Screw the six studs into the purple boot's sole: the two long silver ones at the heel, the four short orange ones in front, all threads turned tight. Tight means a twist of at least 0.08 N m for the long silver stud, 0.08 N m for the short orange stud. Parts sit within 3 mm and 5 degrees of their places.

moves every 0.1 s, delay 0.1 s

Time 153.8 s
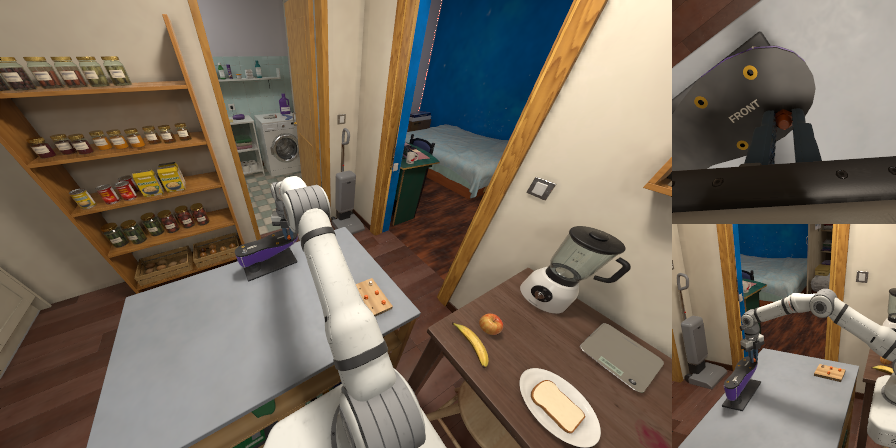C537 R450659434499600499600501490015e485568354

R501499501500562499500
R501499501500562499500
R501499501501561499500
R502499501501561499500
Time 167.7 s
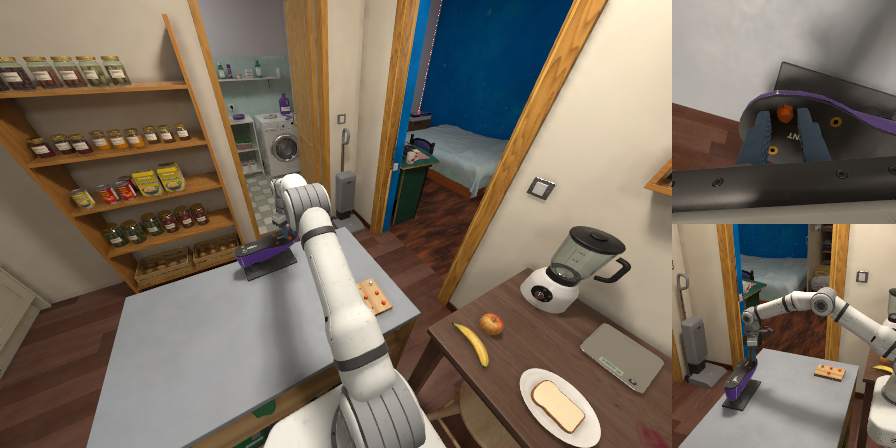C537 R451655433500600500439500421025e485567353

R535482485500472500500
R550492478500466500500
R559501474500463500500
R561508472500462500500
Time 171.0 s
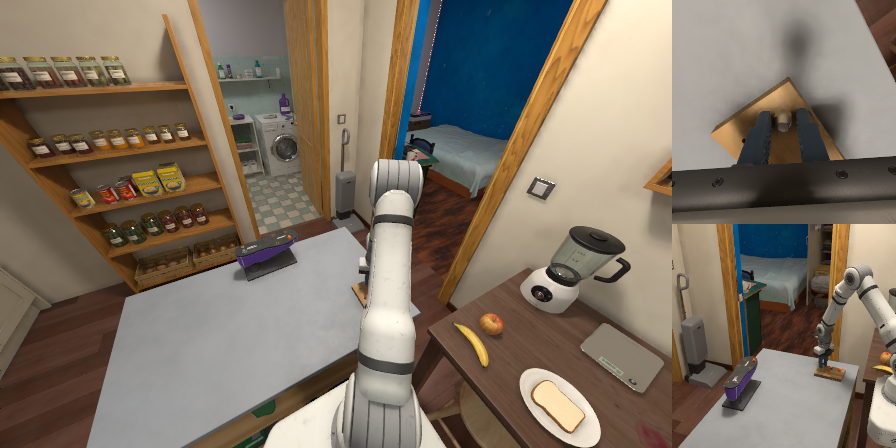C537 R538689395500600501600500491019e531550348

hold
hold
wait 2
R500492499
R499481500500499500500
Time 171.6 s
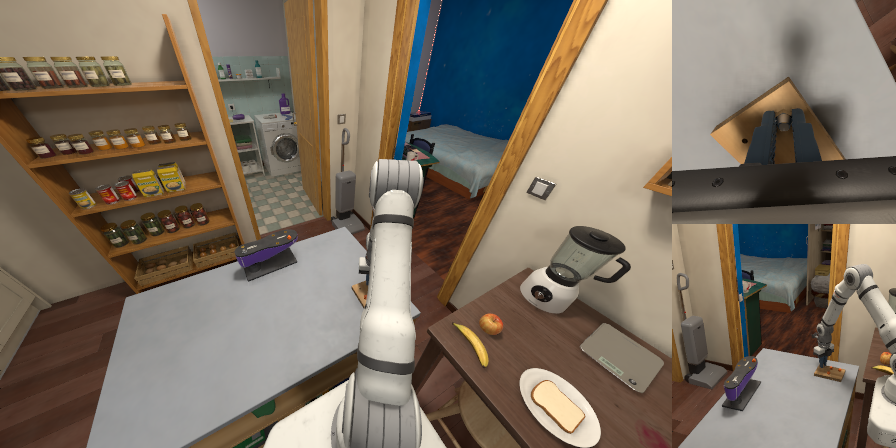C537 R538689395500600500600500491015e531550348

R491469501500490500500
R480461504500479500500
R464460507500468500500
R452462509500460500500
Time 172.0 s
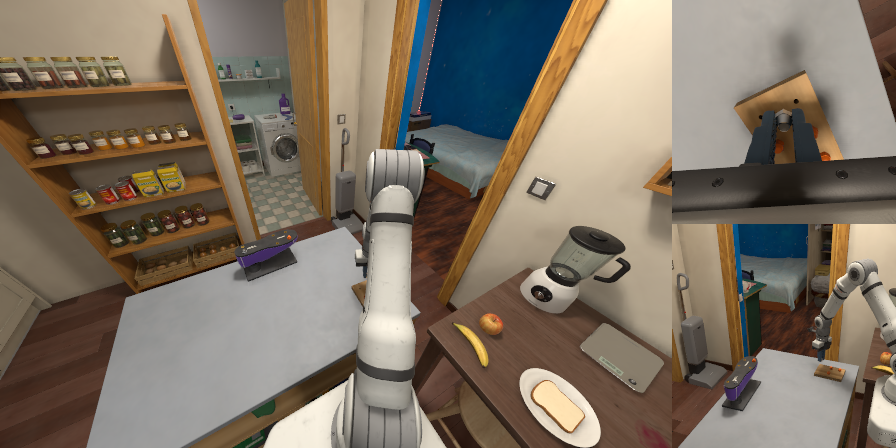C537 R532675396500600501599500512015e528543342

R444467511499457500500
R441472512499457501500
R440476512500457501500
R439478512500457501500
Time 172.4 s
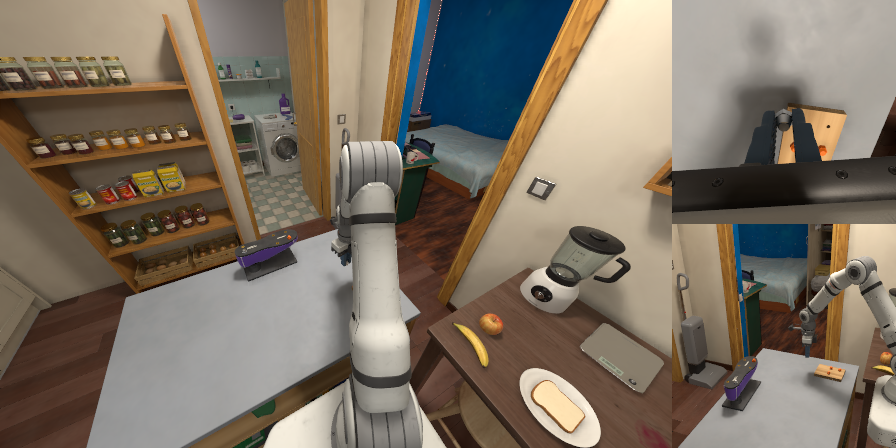C537 R509661401500600500573500568015e516537335

R438480512500457501500
R437482512500458501500
R437484513500458501500
R437485513500457500500
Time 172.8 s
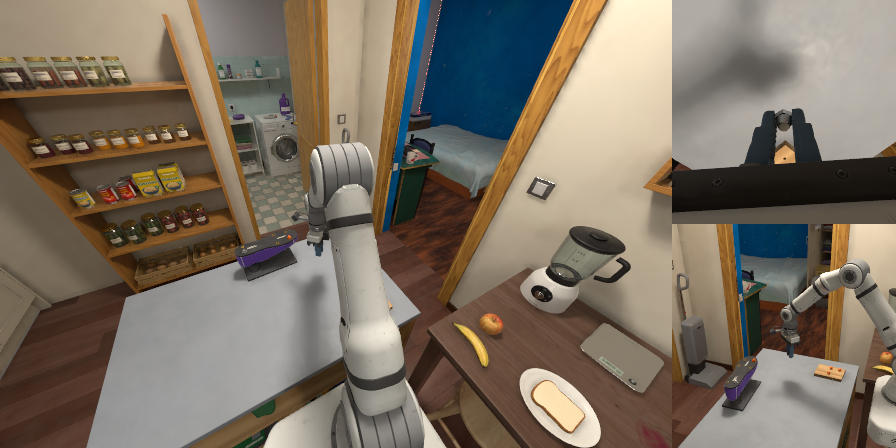C537 R482653405500600500519500598015e504538334

R436487513500457500500
R436489512500457501500
R436490512500457501500
R436491513500457501500
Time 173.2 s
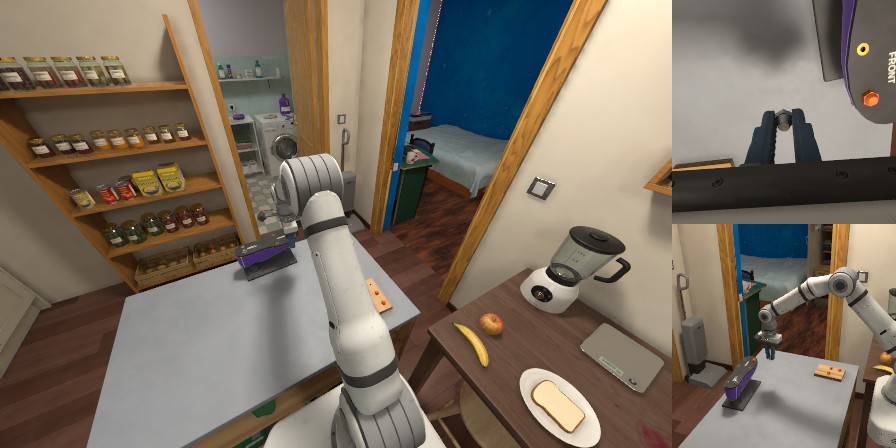C537 R455648411500600499457501590015e491544337

R435494513500457501500
R435497513500457501500
R435499513500457501500
R436502513501458501500
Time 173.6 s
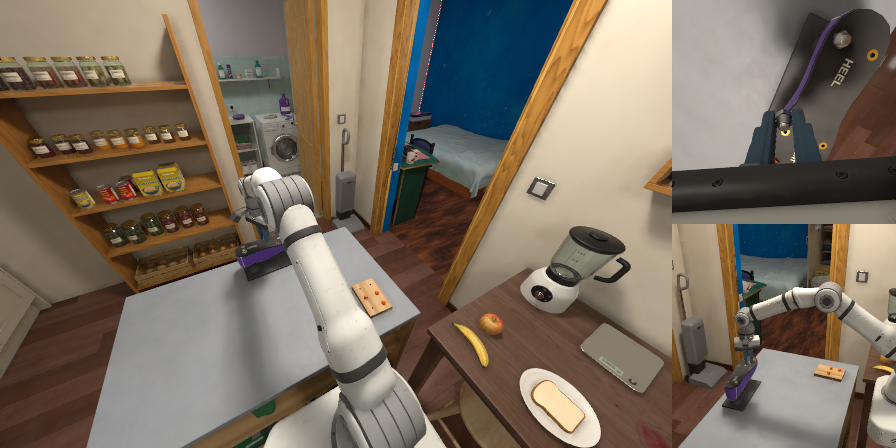C537 R427645416501600499412501547015e477557341

R443508511501461501500
R454514509500465501500
R471516506500473501500
R485515504500482501500
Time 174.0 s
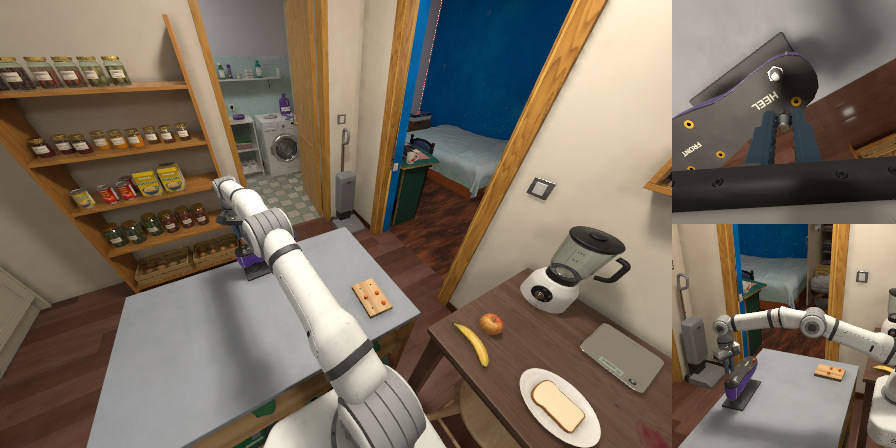C537 R405649420501600499400501494015e463580346

R496508502500491501500
hold
R501500500
hold
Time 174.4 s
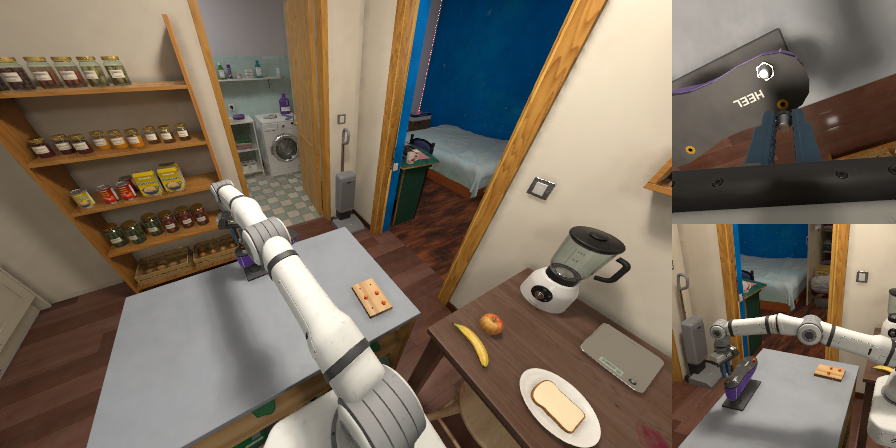C537 R403652420500600500402500482015e460588348

R500500500
R501504499
R501509498
R501511498
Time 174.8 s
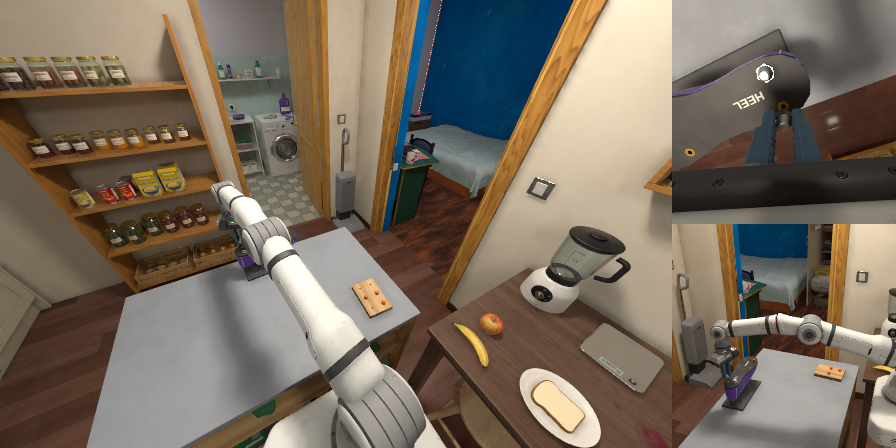C537 R403654420500600499402500482015e460587348

R501511499
R500508500
R500505500
R500503500
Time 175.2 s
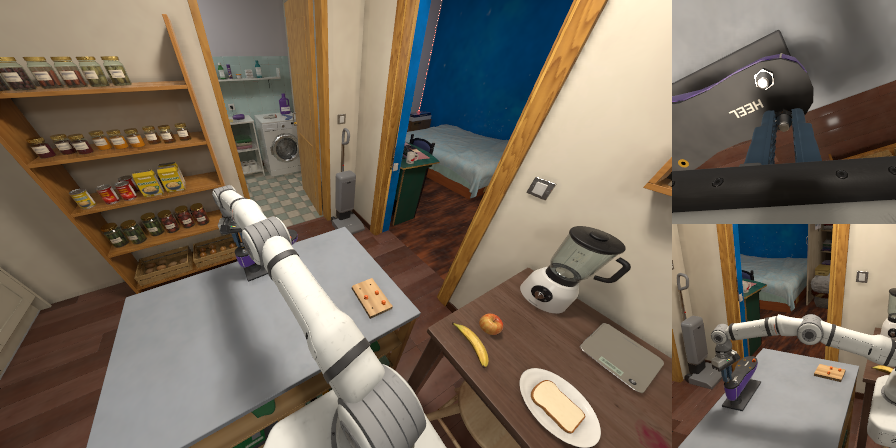C537 R403658420500600500402500482015e460587348

R500502499
hold
R500502499
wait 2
R500502499500508499500
R500502499500516499500
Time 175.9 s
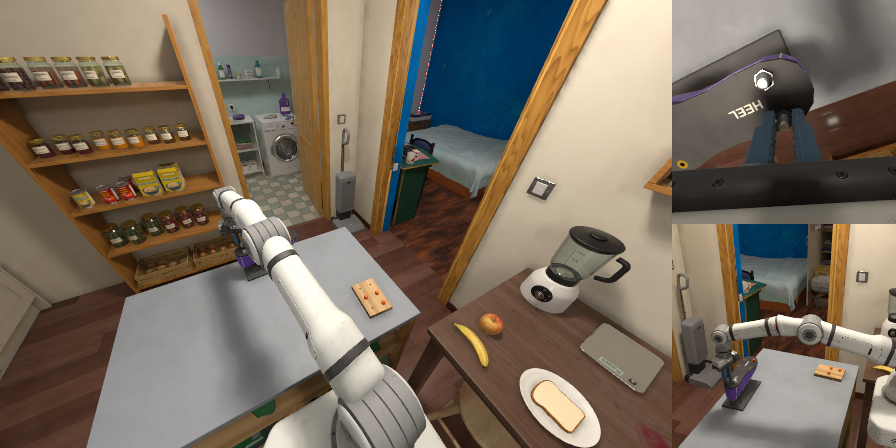C537 R403658420500600500402500482015e460587348

R500502499500519500500
R500502499500518500500
R500501499500511500500
R500500499
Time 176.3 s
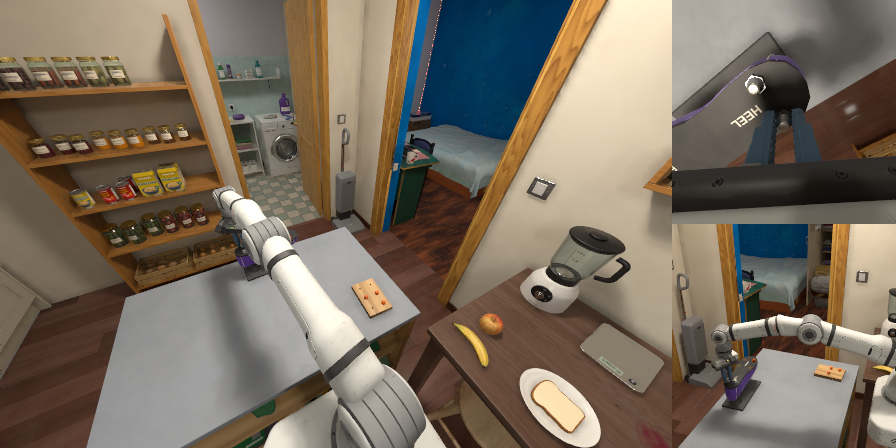C537 R403658420500600500400500506015e460587348

R500499499
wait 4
R500494499
R500489499
R500483499
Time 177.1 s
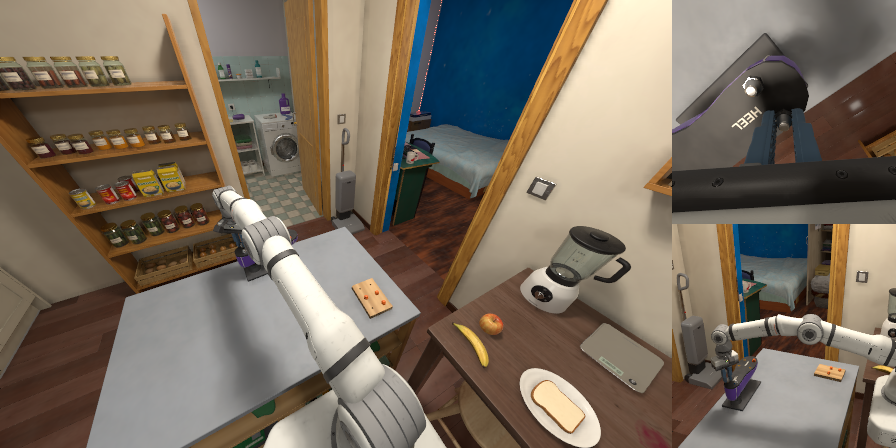C537 R403658420500600500400500509015e460587347

R500478499
R500477499
R501484499
R501496500
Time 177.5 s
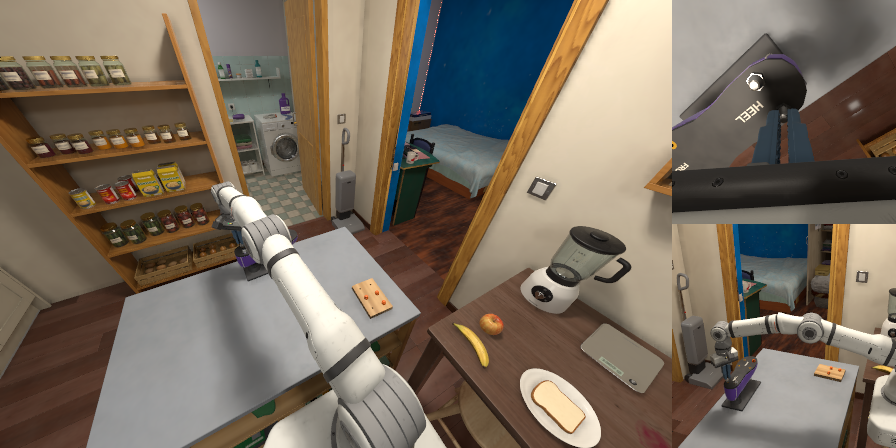C537 R403653420499600500400499509000e461585347

hold
hold
R501500499
hold
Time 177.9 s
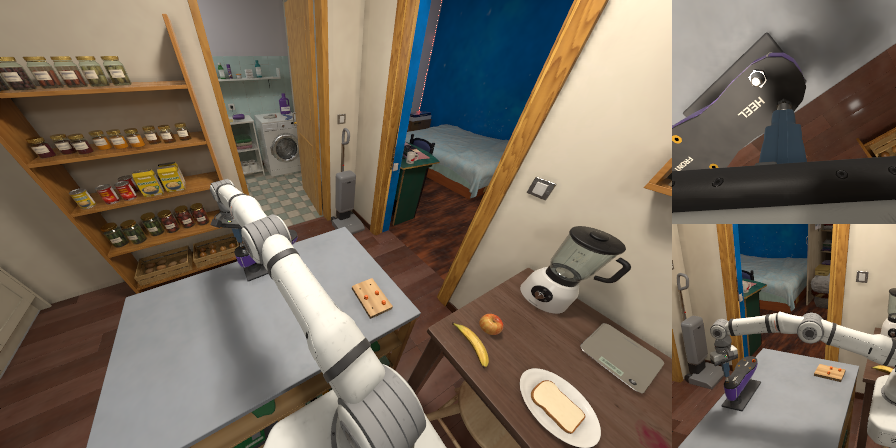C537 R403652420500600500400500509000e461586347

hold
hold
R500499500500500500525
hold
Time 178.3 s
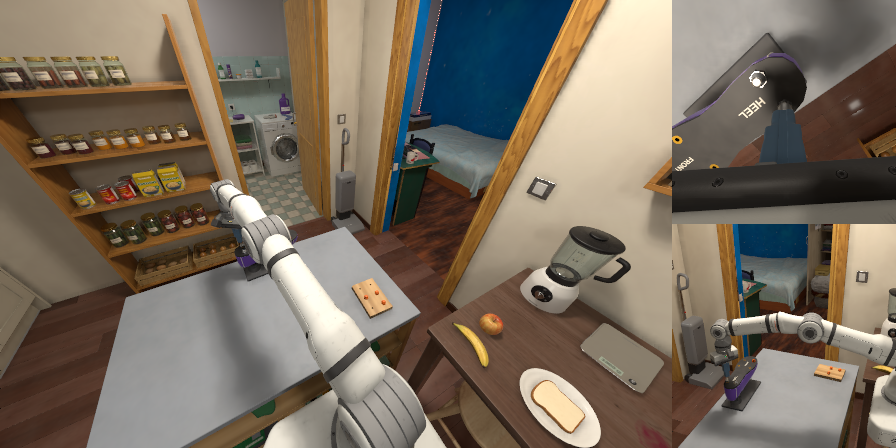C537 R403652420500600500400500509000e461585347

R500500500
hold
hold
hold
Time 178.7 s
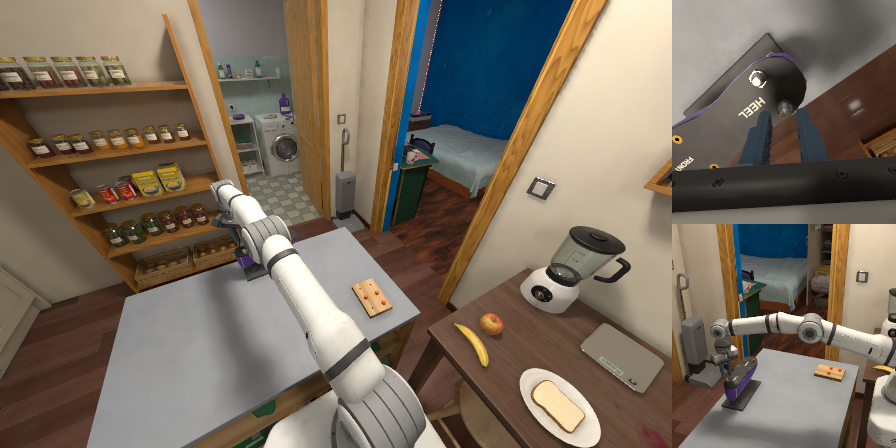C537 R403652420500600500400500509025e460586347

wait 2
R500505500500502500500
R500511500500504500500
R500514500500504500500
R500512500
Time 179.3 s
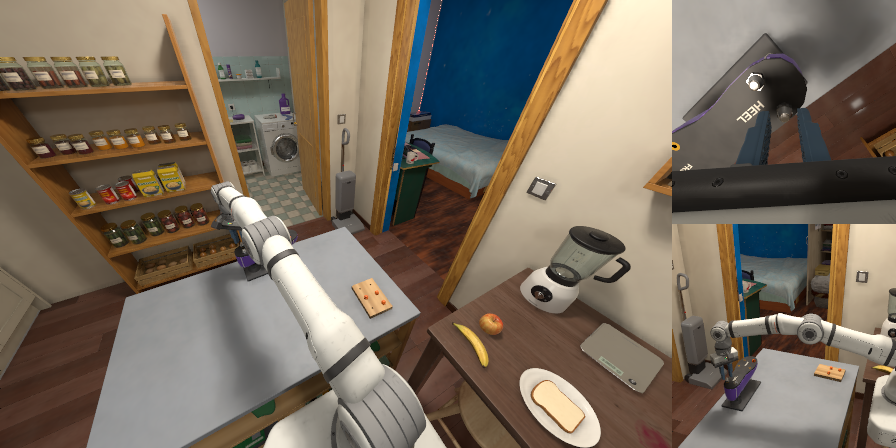C537 R403655420500600500401500513025e460587347

R500509500500501500500
R500506499
hold
hold
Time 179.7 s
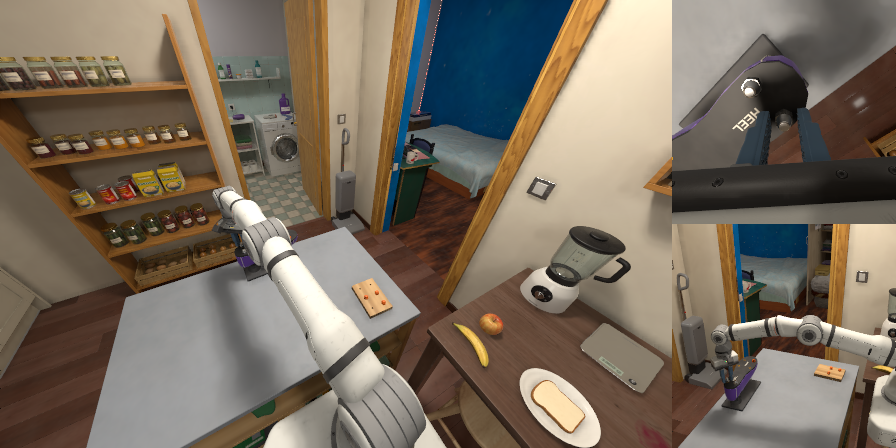C537 R403659420500600500401500514025e460588348

R500499500
R500500500500500500475
R500500500
hold
hold
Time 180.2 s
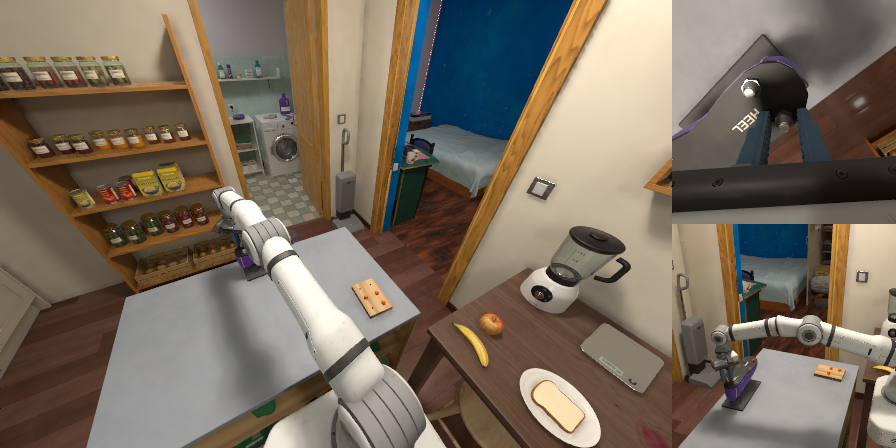C537 R403658420500600500401500514021e460588348

hold
hold
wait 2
R500500500500525500500
R500500500500550500500
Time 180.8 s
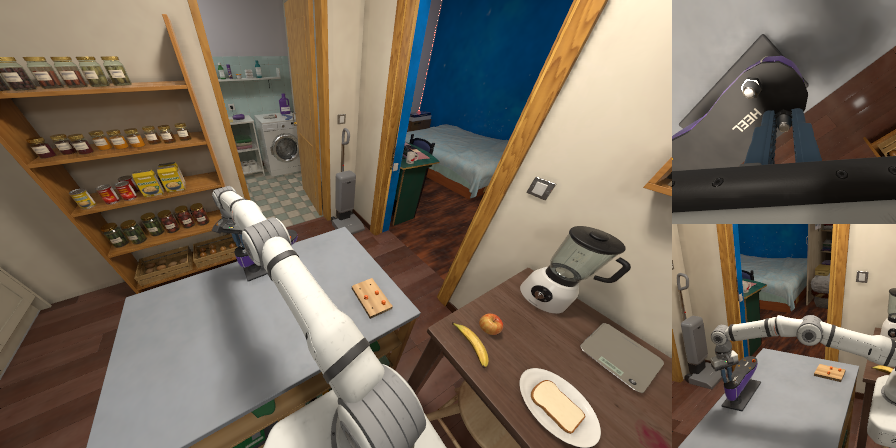C537 R403658420500600500402500518015e460588348

R500500500500560500500
R500500500500561499500
R500500500500561499500
R500500500501561499500
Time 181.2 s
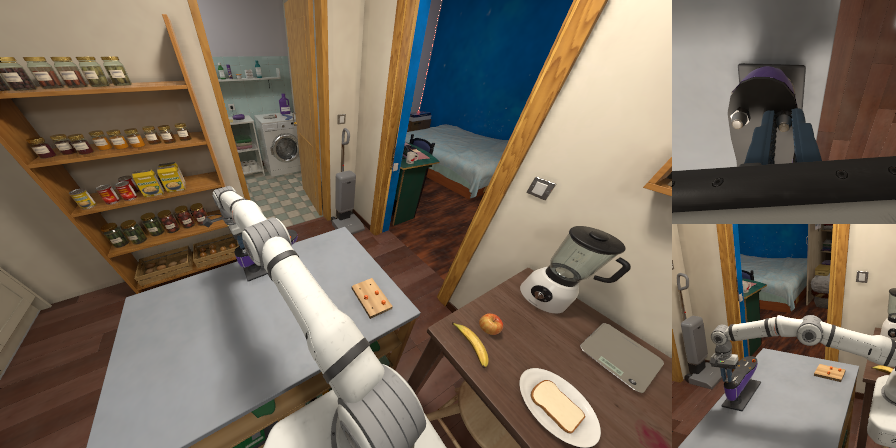C537 R403658420500600500451500587015e460588348

R500500500501562500500
R501500500500562500500
R501500500500561500500
R501500500500561500500
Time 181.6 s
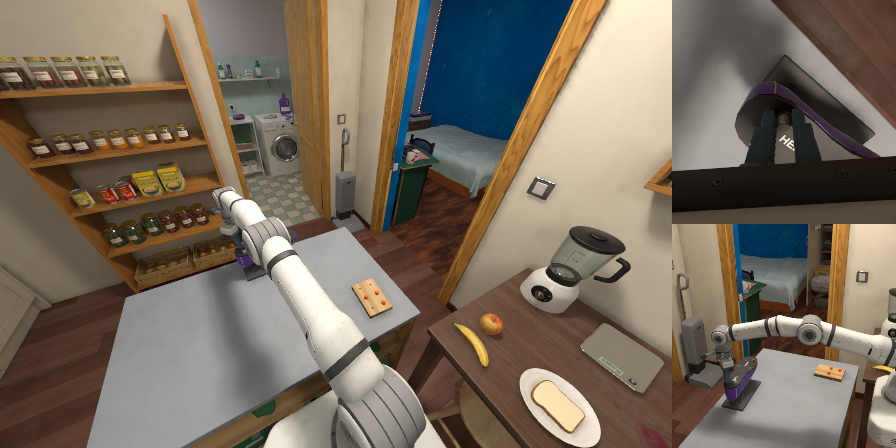C537 R403658420500600500537500593015e460588348

R501500500500561500500
R501500500500561500500
R501500500500562499500
R501500500500562499500
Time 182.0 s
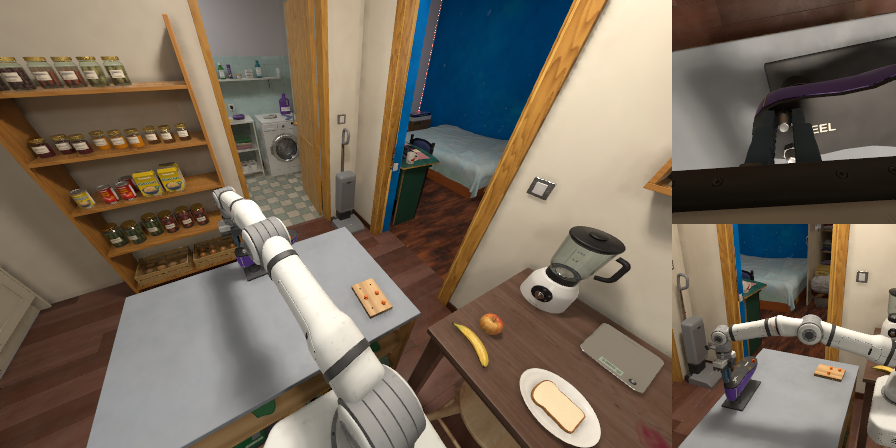C537 R403658420500600500596500529015e460587348

R501500500500561500500
R501500500500561500500
R500500500500561499500
R500500500500561499500
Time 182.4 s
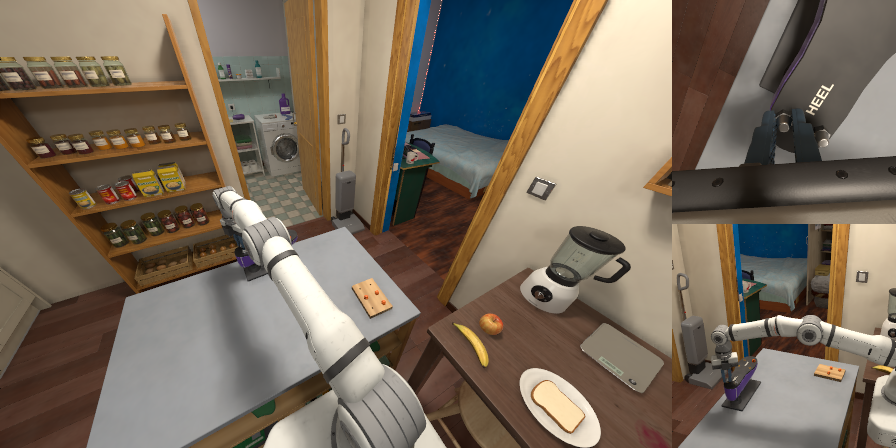C537 R403659420500600500582500443015e460588348

R501500500500562499500
R501500500501562500500
R501500500501561500500
R500500500500559499500
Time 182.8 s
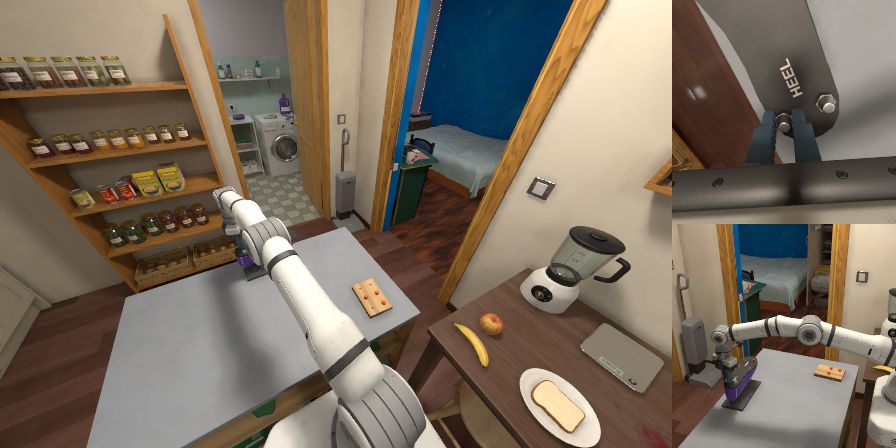C537 R403659420500600500507500400015e460588348

R500500500500550499500
R500500500500538500500
R501500500500524500500
R501500500500514500510
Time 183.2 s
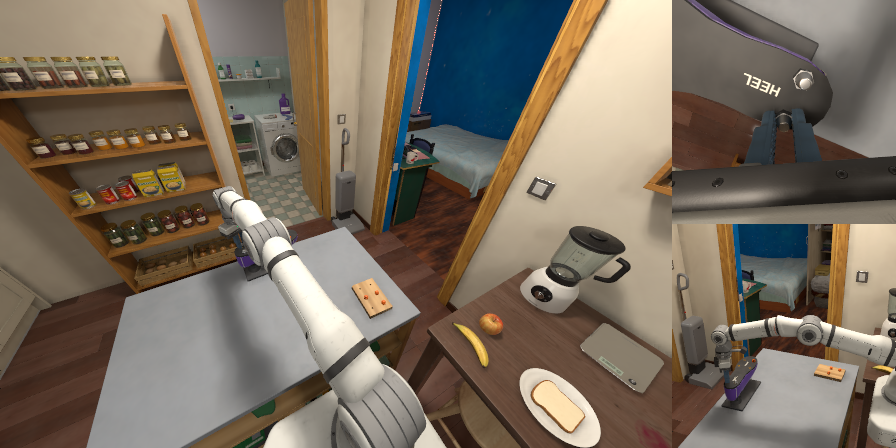C537 R403659420500600500444499417015e460588348

R501500500500507500500
hold
R500499500
R499499500500496500500
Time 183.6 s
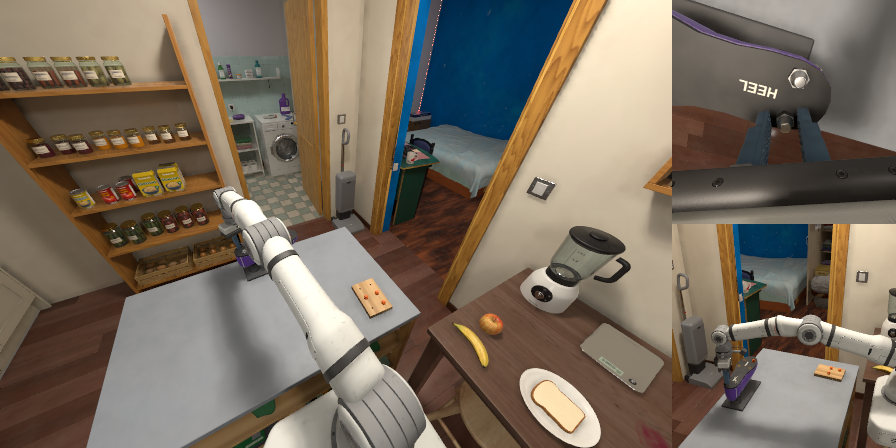C537 R403659420500600499437499423025e460588348

R500499500500476500500
R500500499500454500500
R500500499500443500500
R500500499500440500500
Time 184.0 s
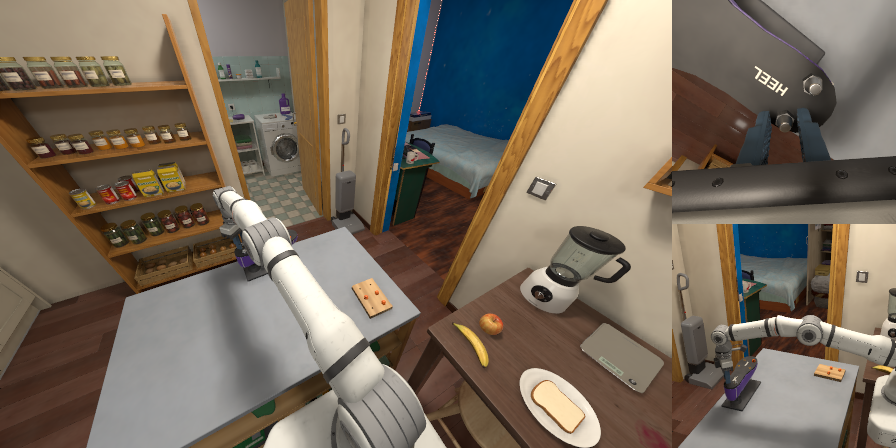C537 R403659420500600500476500403025e460588348

R500500500500440500500
R500499500500441501500
R500499500500441501500
R501499500500440500500
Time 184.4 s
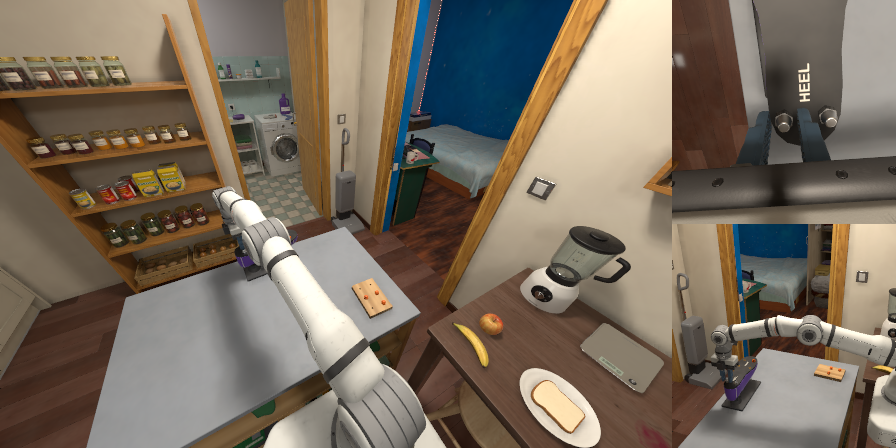C537 R403659420500600500559500419025e460588348

R500500500500440500500
R500500500500440500500
R500500500500441500500
R500499500500441500500
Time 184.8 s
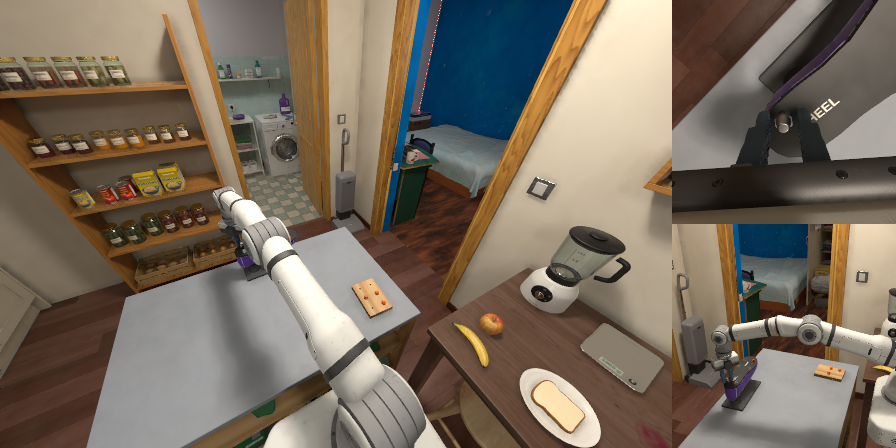C537 R403659420500600500600500494025e460587348

R500499500499440500500
R500499500499440500500
R501500500500441500500
R501500499500441500500
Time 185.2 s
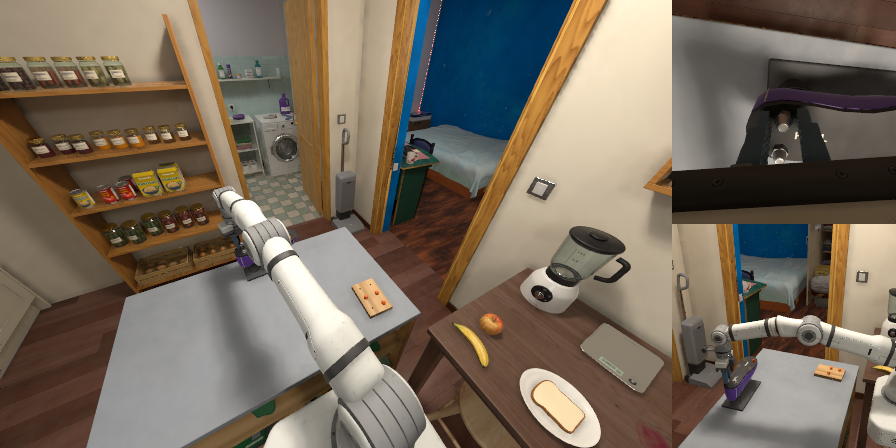C537 R403658420500600500569500572025e460588348

R500500499500440500500
R500500500500440500500
R500500500500441500500
R500499500500441501500
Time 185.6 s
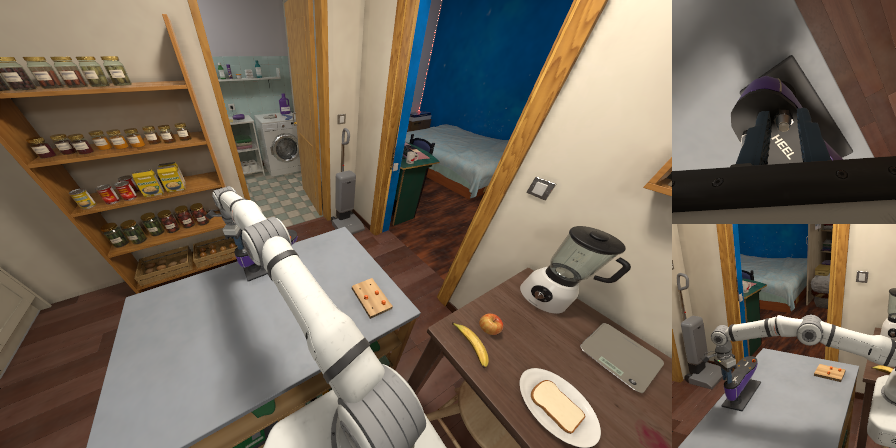C537 R403659420500600500489500599025e460588348

R500499500500440501500
R500499500500440500500
R500500500500441500500
R500500499500445500475
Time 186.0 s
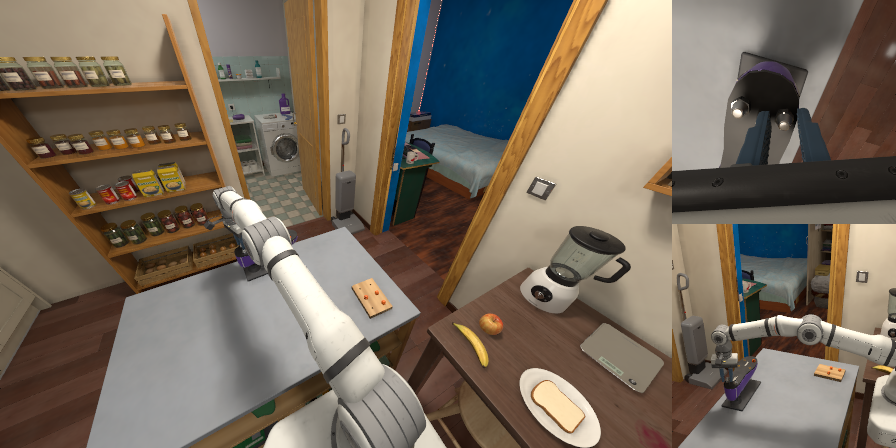C537 R403658420500600500417500555025e460588348

R501500500500465500500
R500499500500486500500
hold
hold
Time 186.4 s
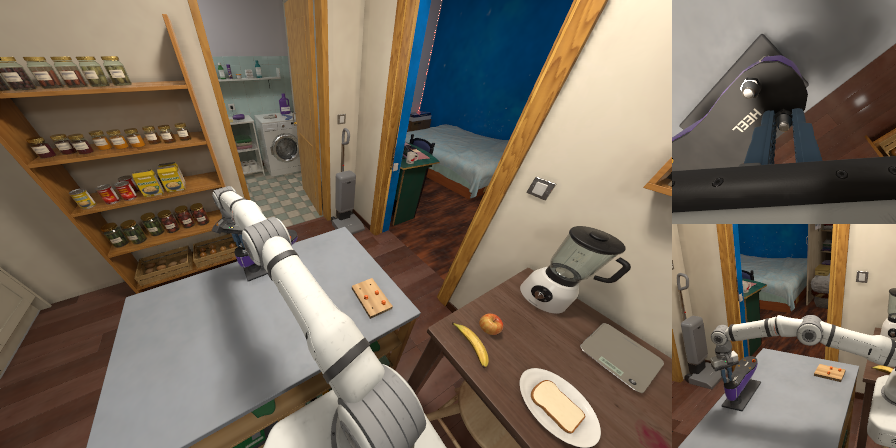C537 R403659420500600500401500516015e460588348

hold
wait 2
R501500500500525500500
R501500500500550500500
R501500500500561500500
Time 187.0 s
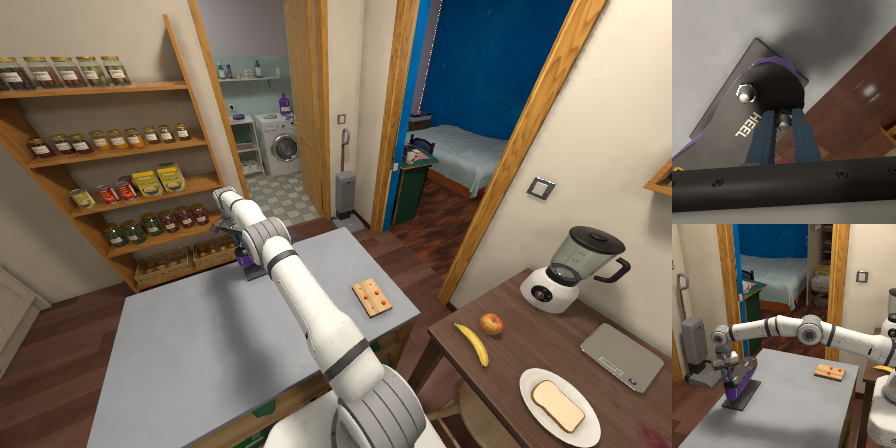C537 R403659420500600500408500539015e460588348

R500500500500561499500
R500500500500561499500
R500500500500561500500
R500500500500562500500
